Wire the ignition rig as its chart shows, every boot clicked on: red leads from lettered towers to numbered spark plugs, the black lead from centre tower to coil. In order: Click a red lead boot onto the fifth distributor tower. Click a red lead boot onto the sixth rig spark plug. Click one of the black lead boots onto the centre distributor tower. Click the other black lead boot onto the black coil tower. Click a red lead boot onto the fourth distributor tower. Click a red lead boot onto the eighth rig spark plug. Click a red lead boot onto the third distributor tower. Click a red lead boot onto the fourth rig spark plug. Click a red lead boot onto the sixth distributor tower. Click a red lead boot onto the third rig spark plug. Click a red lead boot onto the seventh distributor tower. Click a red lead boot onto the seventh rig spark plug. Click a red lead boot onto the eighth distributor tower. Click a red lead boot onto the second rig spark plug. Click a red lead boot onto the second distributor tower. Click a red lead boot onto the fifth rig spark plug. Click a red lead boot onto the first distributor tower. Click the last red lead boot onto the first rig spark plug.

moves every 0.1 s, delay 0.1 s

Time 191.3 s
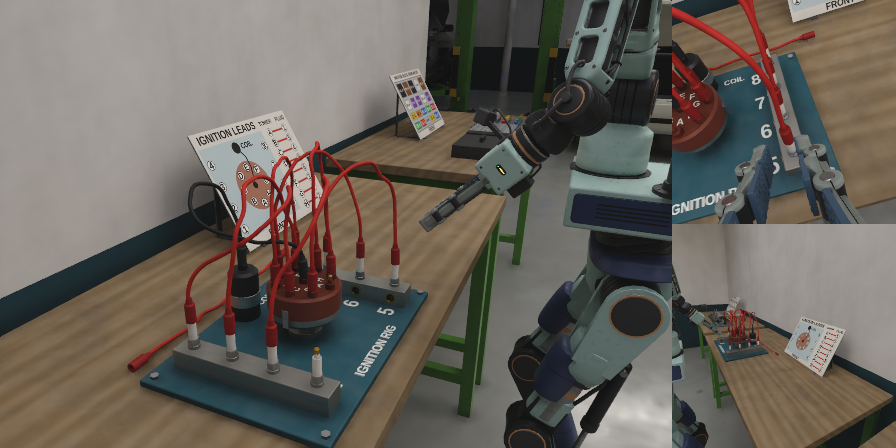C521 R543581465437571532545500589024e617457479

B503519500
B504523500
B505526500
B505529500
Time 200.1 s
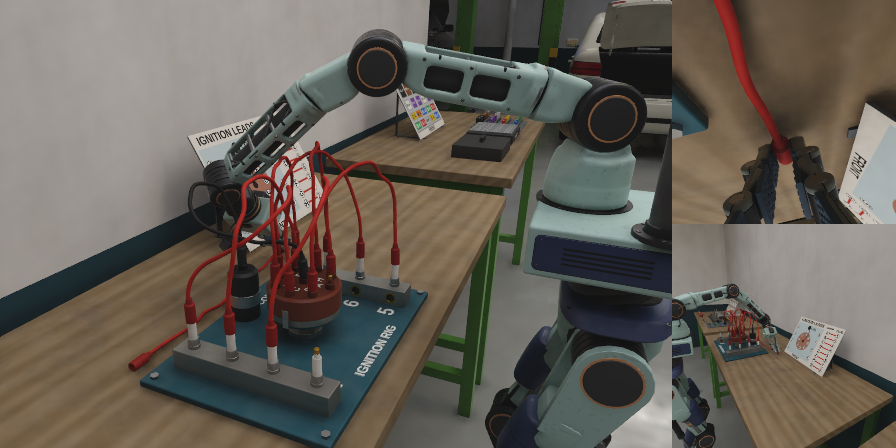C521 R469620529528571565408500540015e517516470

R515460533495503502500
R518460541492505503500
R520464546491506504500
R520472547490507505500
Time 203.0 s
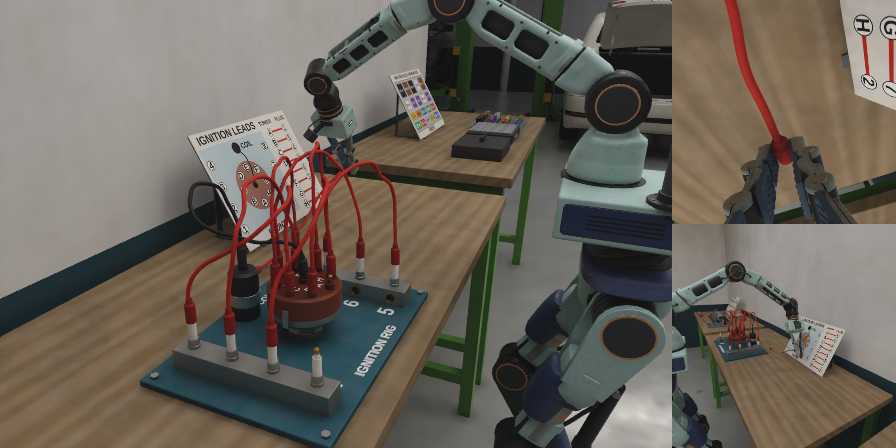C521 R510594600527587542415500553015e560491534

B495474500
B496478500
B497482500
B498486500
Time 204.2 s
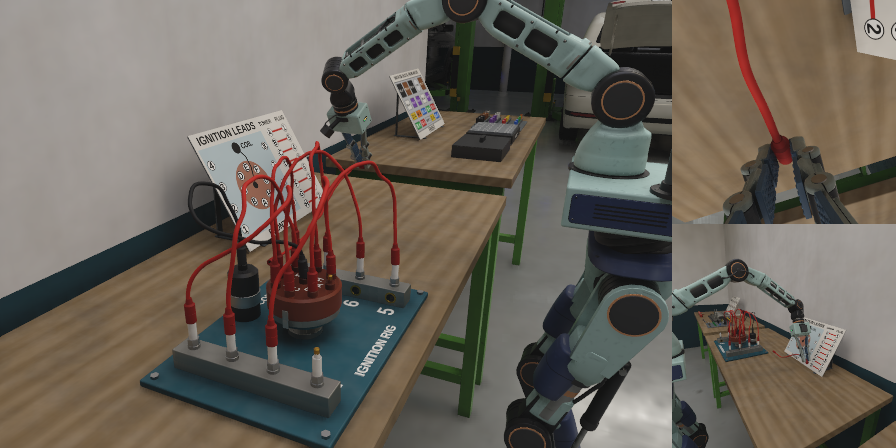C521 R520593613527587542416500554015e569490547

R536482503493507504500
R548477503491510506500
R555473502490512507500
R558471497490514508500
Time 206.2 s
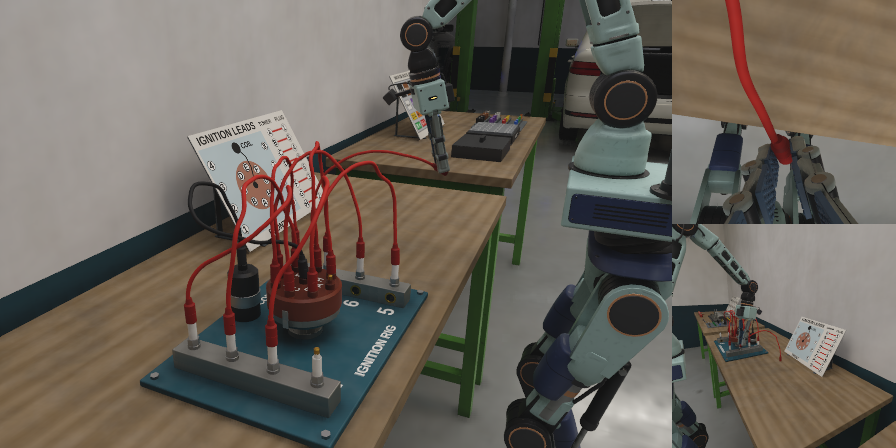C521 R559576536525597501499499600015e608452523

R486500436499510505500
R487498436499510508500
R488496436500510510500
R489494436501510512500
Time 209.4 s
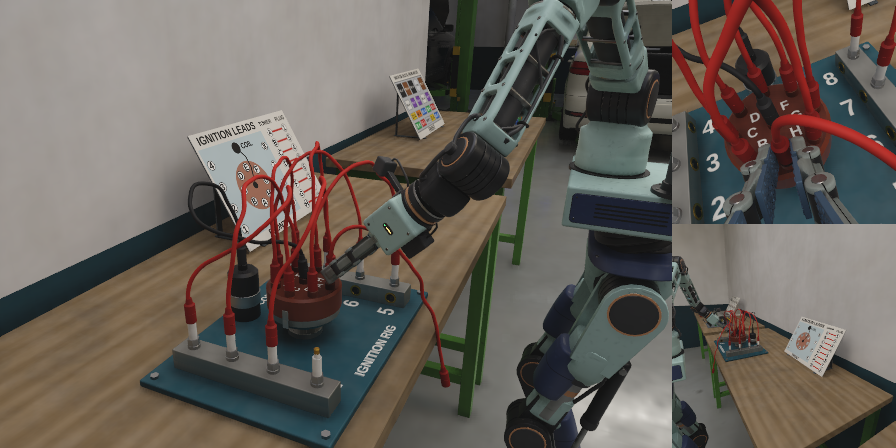C521 R502594440439569539554501584015e590486458

R501508501
R501506501
R501503501
R501500501
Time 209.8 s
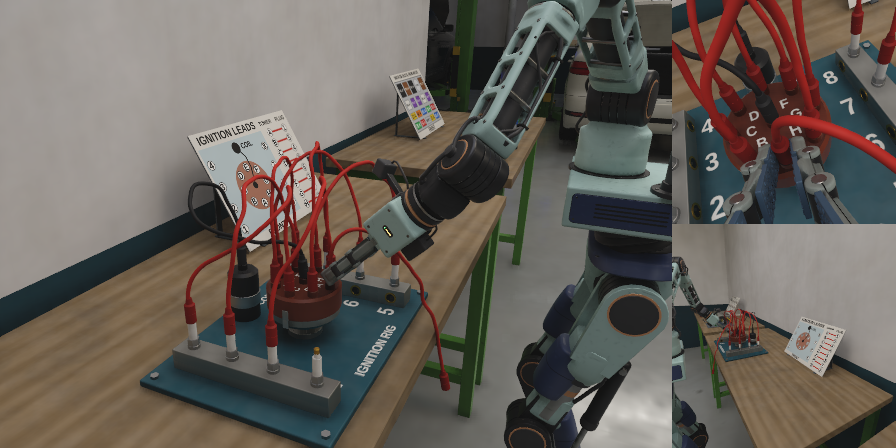C521 R502595440439570539554501584015e590486457

R501498501
R501497501
hold
hold
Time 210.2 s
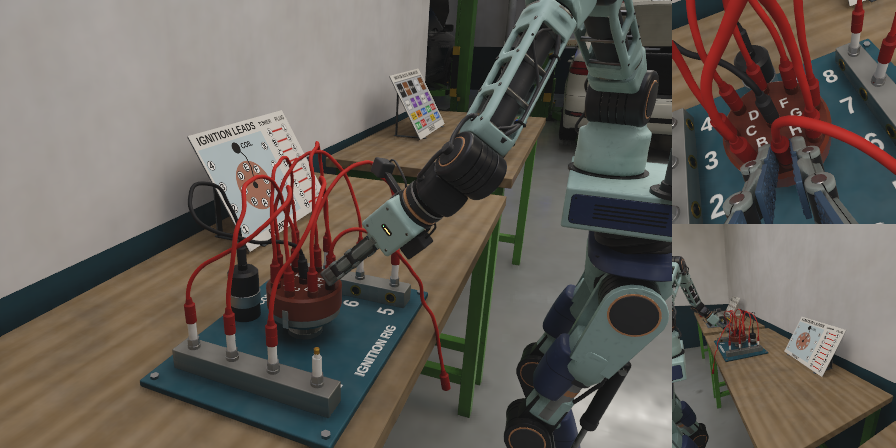C521 R502595441440571538554500584015e590485458

R501497500500501500515
R501497500500501500509
hold
hold
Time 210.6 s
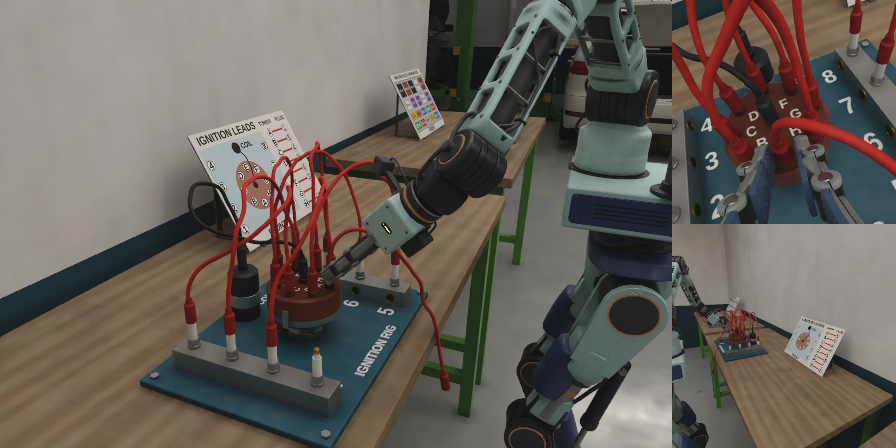C521 R502594441441571538555500584024e590485458

R501499500
R503497498
R508492495
R513486492
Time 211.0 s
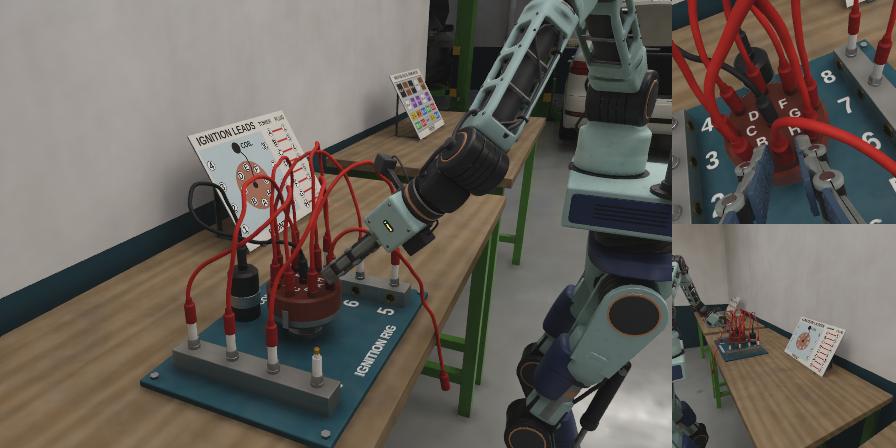C521 R503593440441571539555500584024e590484459

R521479487
R531472482
R543476477500502499506
R554484475499504498500
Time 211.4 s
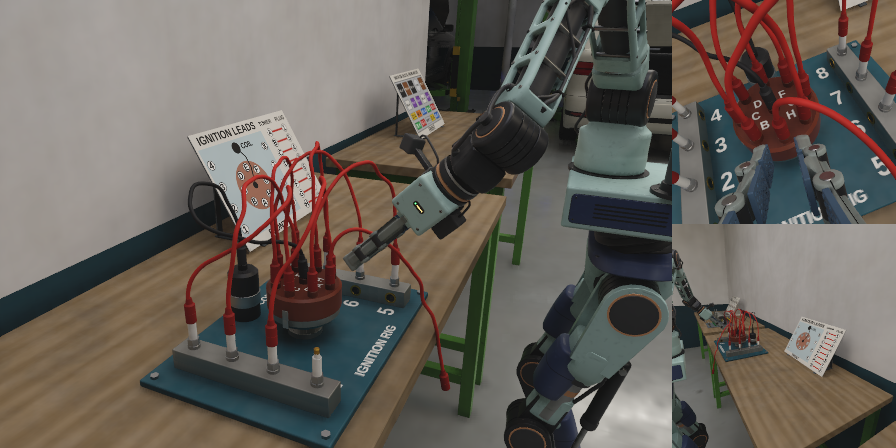C521 R513583434441571538555501584024e597479459

R559499478499505497500
R560513484499506497500
R559526489498507496500
R556536495498508496500
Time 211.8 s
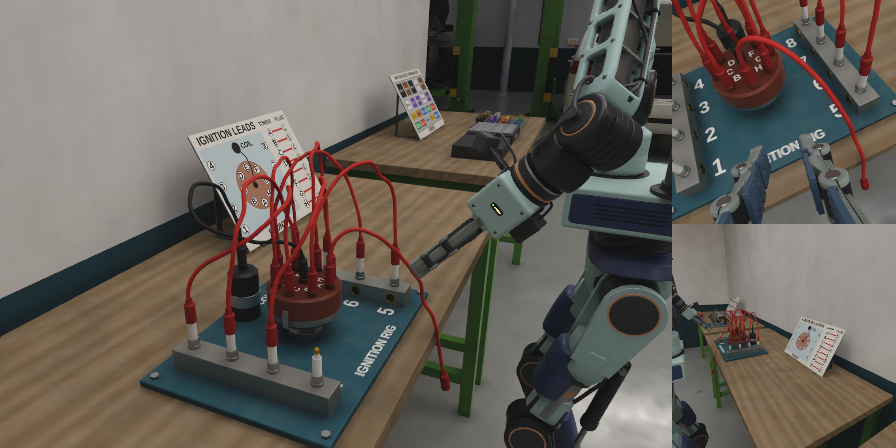C521 R535583426445573540560500580030e606475456

R548544504497508496500
R538551511497508496500
R527556518497507496500
R516559522497506496500
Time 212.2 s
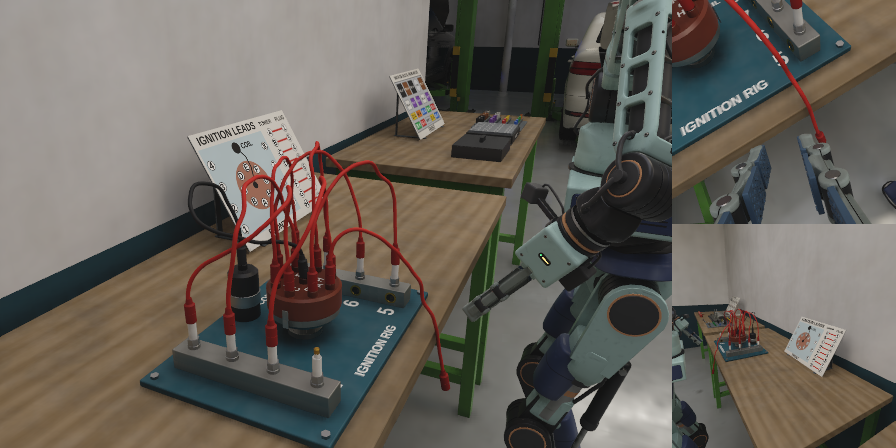C521 R558604427455578543569500572030e610480450

R506559525497505496500e484526488
R495554526497504498500e482527490
R491545523
R491530515499500499500
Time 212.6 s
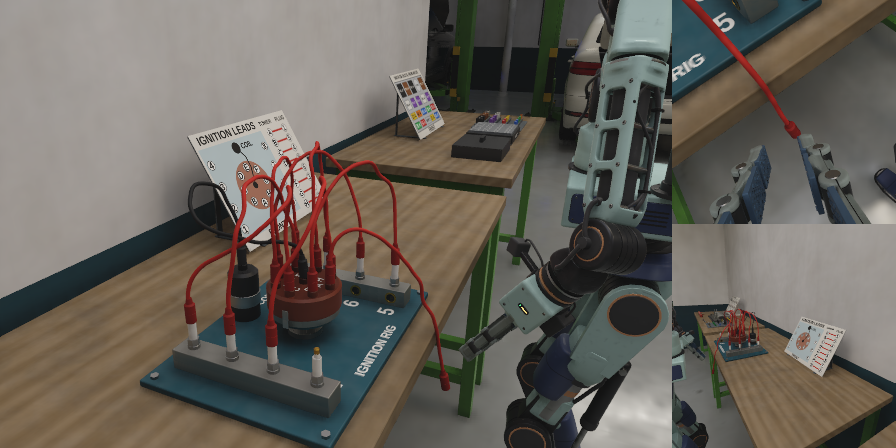C521 R559629438461581544574500567030e604492444

R494515508499500499500
R497506503
R500501501
hold
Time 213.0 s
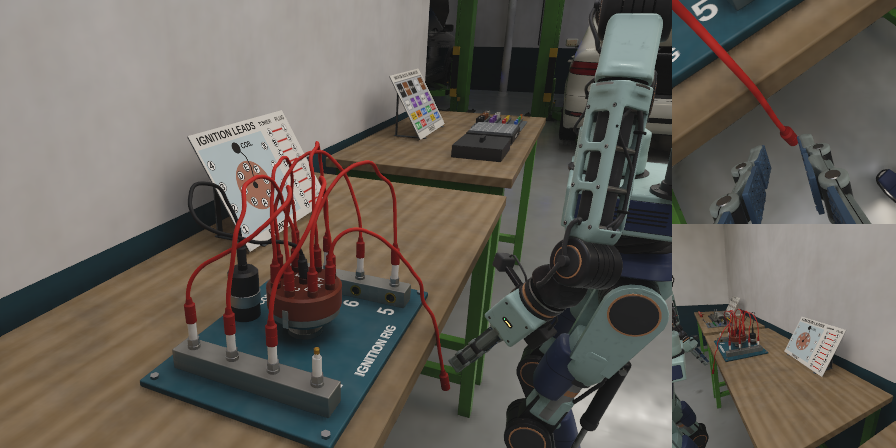C521 R557635441461582543574500567030e601497442

hold
R500508501501498500500
R501517502501496501500
R500527505501494501500
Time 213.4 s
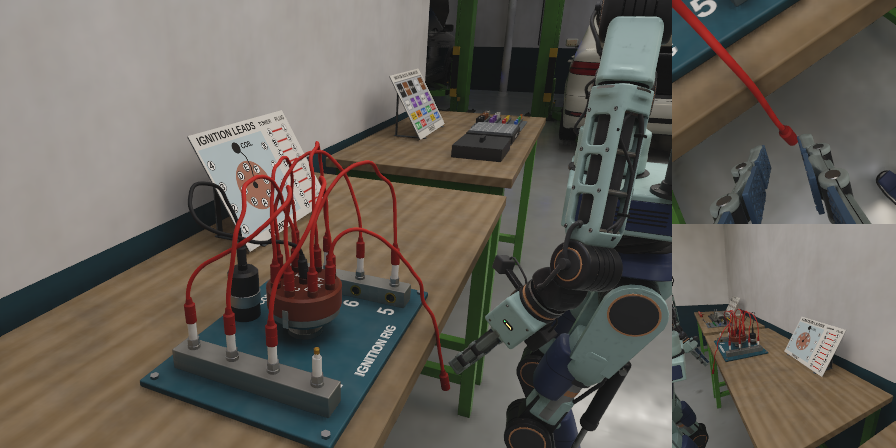C521 R557637442461581543573500568030e602498441

R498532508501492502500
R493528511501494501500
R490520512
R490511509
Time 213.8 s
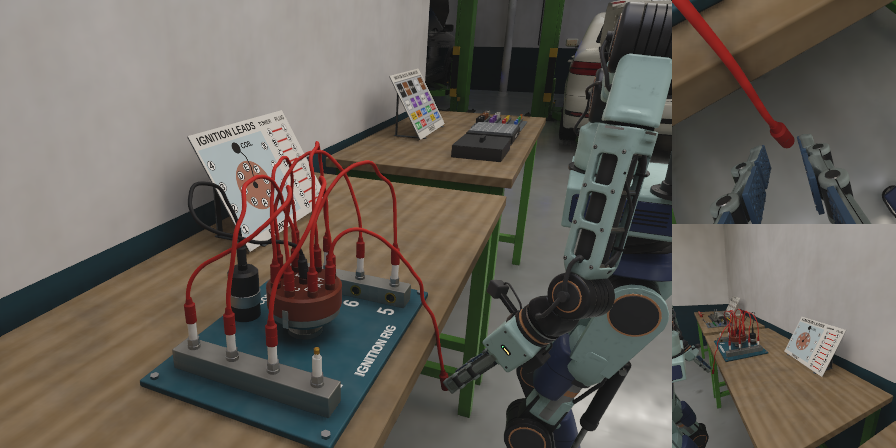C521 R555649445456580541567499574030e604508436

R493506506
R497502503
R499501501500499501500
hold
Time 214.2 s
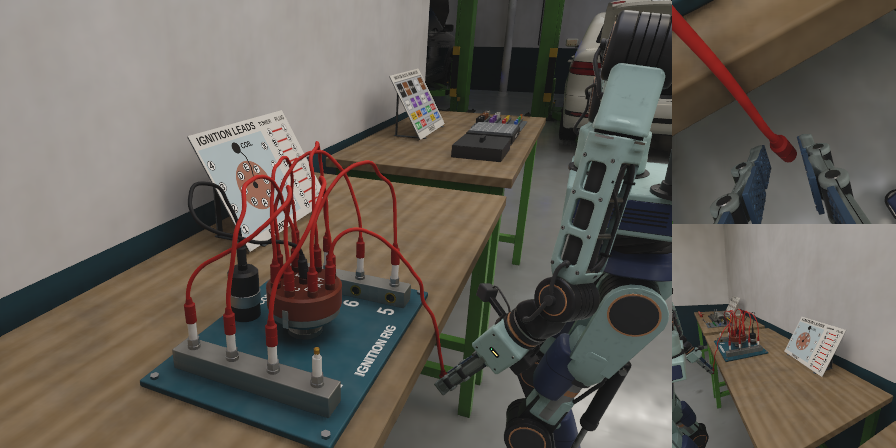C521 R553652448456580540567500574030e603511435

R500500500500500500470
hold
hold
hold
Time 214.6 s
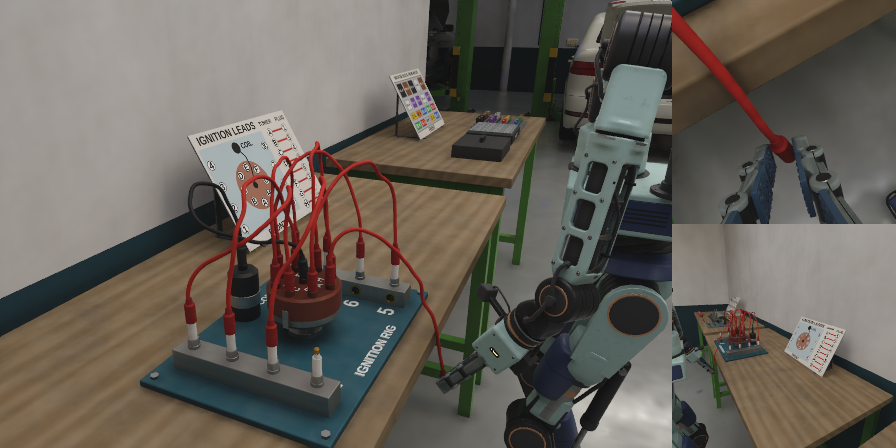C521 R553652448455580540567500574016e603511435

hold
hold
hold
hold
R501495499
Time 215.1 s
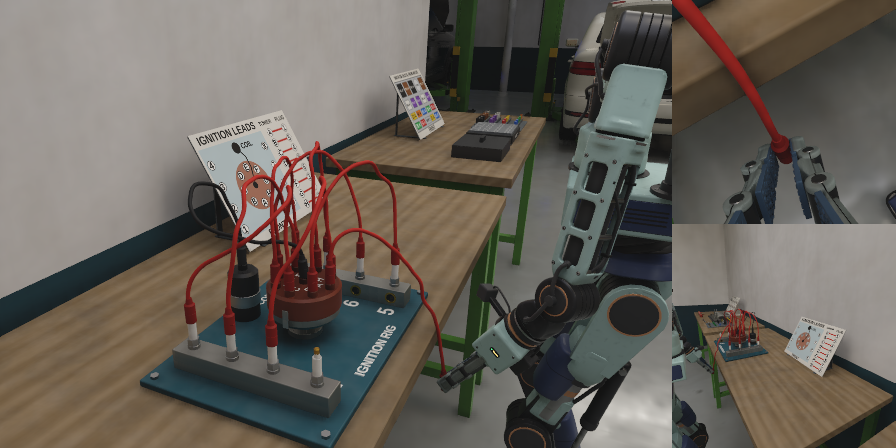C521 R553652448455580540567500574015e603511435

R503489497
R505478495
R507467492e503471510
R508452488501500501500e505460516
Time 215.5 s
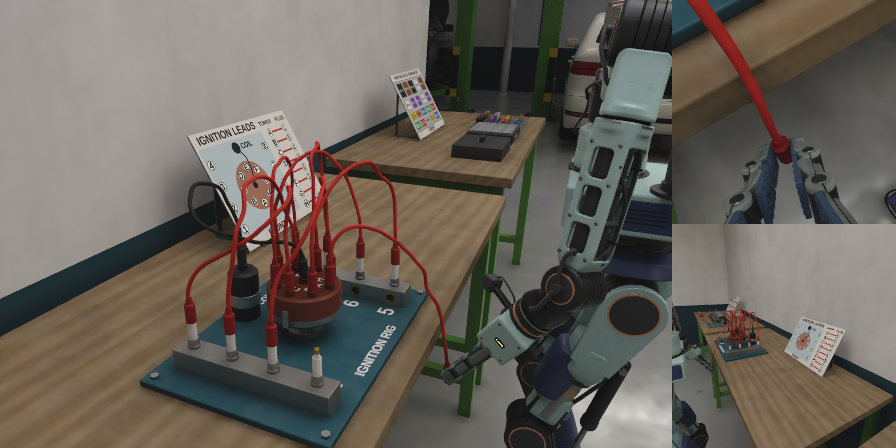C521 R554645446455580540566500575015e604507436

R506442485501499501500
R502437481502498501500
R497438479502498501500
R489440476503496502500
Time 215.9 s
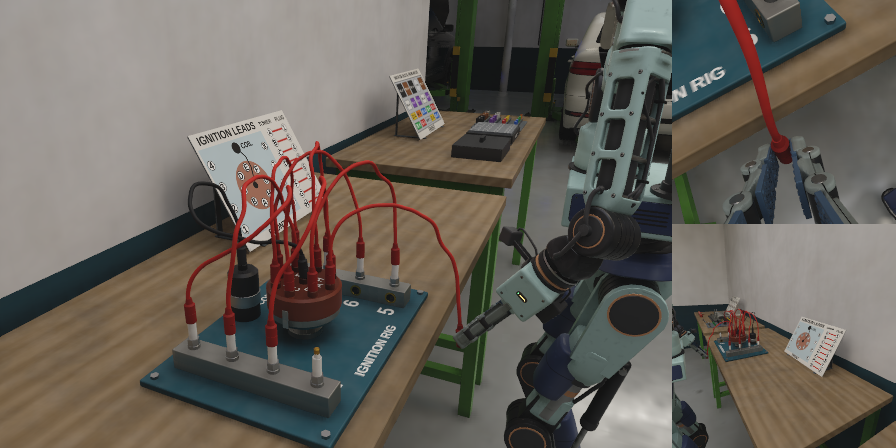C521 R556620439453579539564501576015e608488444

R481442474503494502500
R473447469502493503500
R467454466502492503500
R460460463502491503500
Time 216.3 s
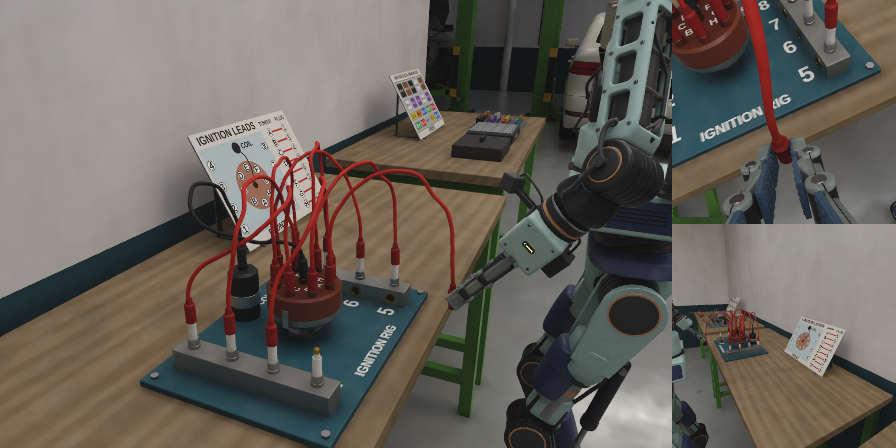C521 R547596427447576537557500582015e610477453

R455466462502491503500
R450473462502490504500
R447481464501490504500
R444490468500490503500
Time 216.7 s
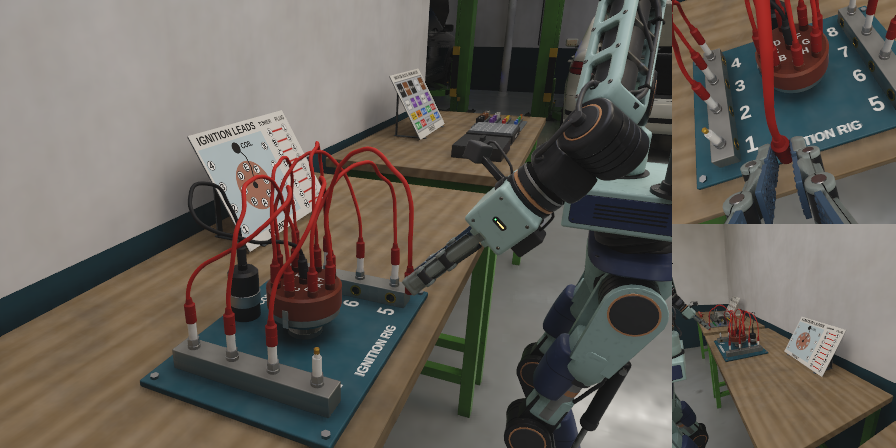C521 R527583411440573532546499589015e605480452

R441499472500490503500
R446511479500492503500
R455521486500493503500
R470527492
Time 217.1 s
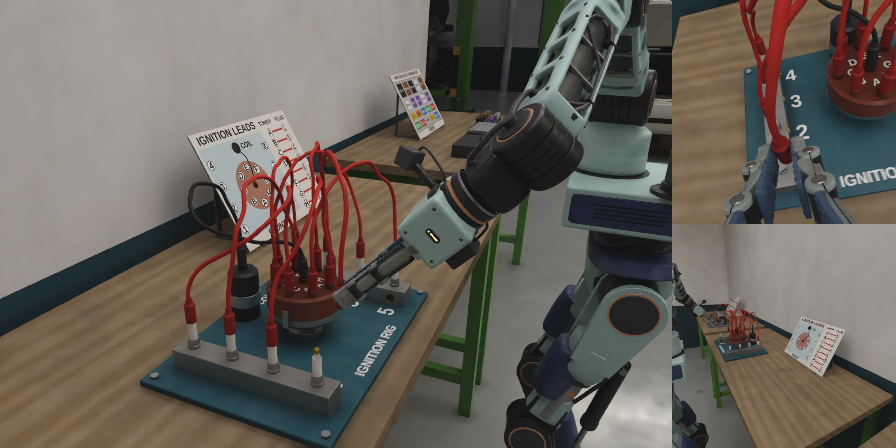C521 R504584401435571526536499593015e595493448

R486527496499497501500
R496521498
R500514500
R501507500
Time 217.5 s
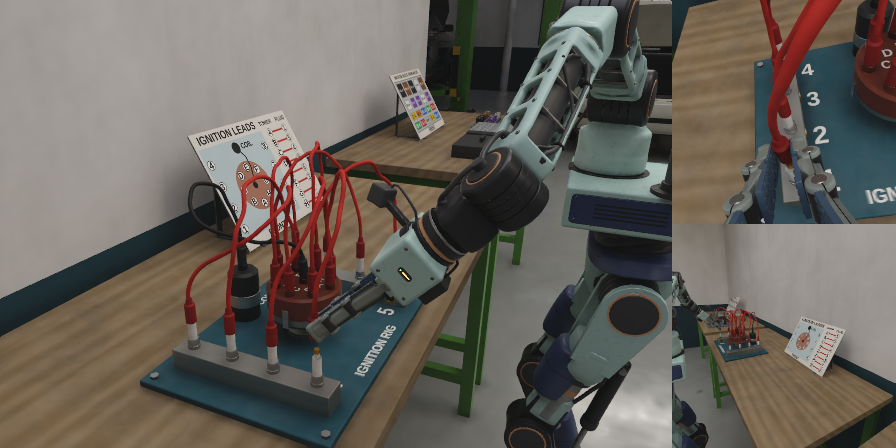C521 R498594399433571523533500595015e590503446

hold
hold
R500505500
R499510500
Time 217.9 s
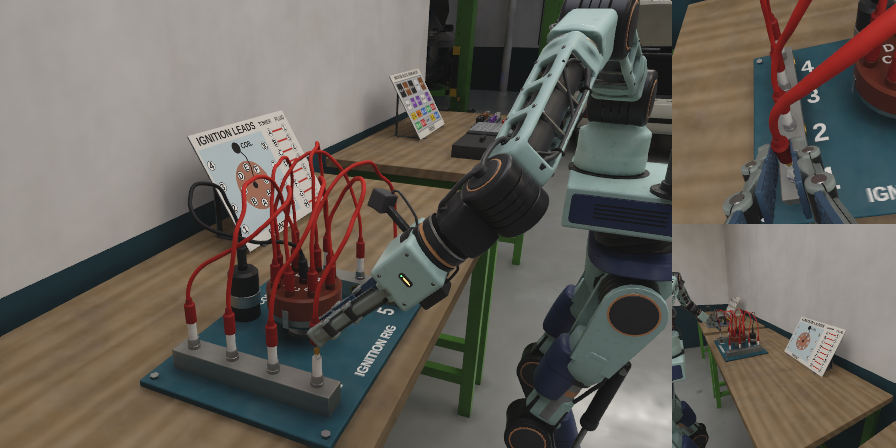C521 R498595399433571523532500595015e590503446

R499512500
R500512500
R500515500
R500515500e495508500
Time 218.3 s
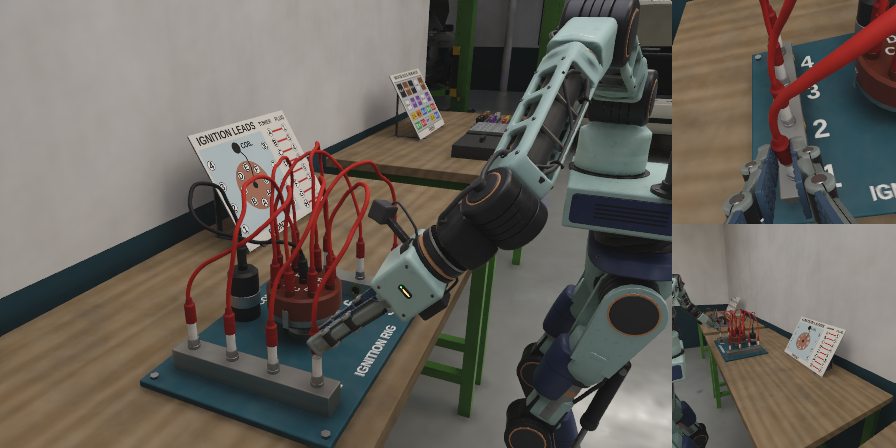C521 R498599399433570523533500595015e590506445

R499514501
R499515501
hold
hold
